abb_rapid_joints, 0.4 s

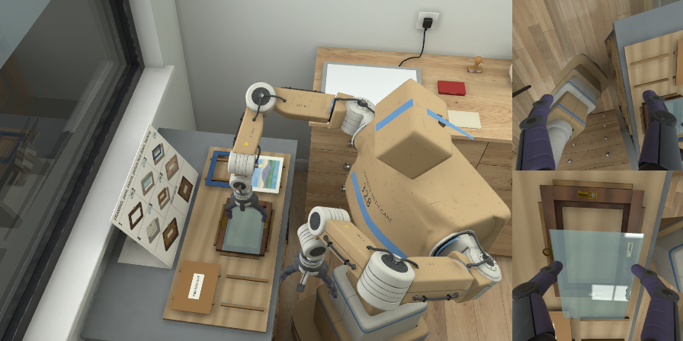R joints 101 35 -127 97 -61 6 1, 386 -310 88, -4 -3 -100, -87 49 2, 101, tips 0 -60 146, 0 58 146. L joints 121 5 -105 103 -71 27 -34, 341 78 262, 0 0 -100, 74 -67 0, 126, tips 0 75 146, 0 -74 147. Torso joints 551. Base. Camera 672 635 1531, -21 -60 -77, -93 36 -3
T_ROB_R: MoveAbsJ [101.4,34.6,-126.6,97.3,-61.5,6.3,0.6], vmax, fine, tool0;
T_ROB_R: g_MoveTo 100.7;
T_ROB_R: Set_thumb [0.0,-59.6,146.3];
T_ROB_R: Set_index [0.0,57.7,146.5];
T_ROB_L: MoveAbsJ [121.4,4.7,-105.4,102.9,-70.6,26.8,-33.7], vmax, fine, tool0;
T_ROB_L: g_MoveTo 126.1;
T_ROB_L: Set_thumb [0.0,74.6,146.0];
T_ROB_L: Set_index [0.0,-74.0,146.6];
Set_torso [551.0];
Set_base [0.0,0.0,0.0];

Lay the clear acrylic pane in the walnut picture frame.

T_ROB_R: MoveAbsJ [98.5,43.4,-125.2,98.2,-64.0,2.6,-7.3], vmax, fine, tool0;
T_ROB_R: g_MoveTo 86.3;
T_ROB_R: Set_thumb [0.0,-25.3,145.0];
T_ROB_R: Set_index [0.0,6.2,138.3];
T_ROB_L: MoveAbsJ [121.6,4.8,-105.3,102.9,-70.7,27.1,-33.8], vmax, fine, tool0;
Set_torso [549.0];
Set_base [0.2,-0.1,0.0];
